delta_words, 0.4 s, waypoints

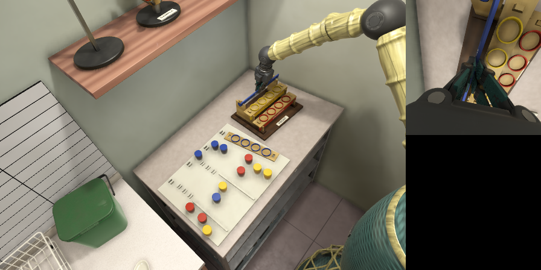R 157 958 1057, -11 98 16, 63 20 -75, 4. Base. Camera 1123, -13 77 62, 99 16 0

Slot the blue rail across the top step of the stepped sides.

R down 3 tipaway 0 close 4 B500500500
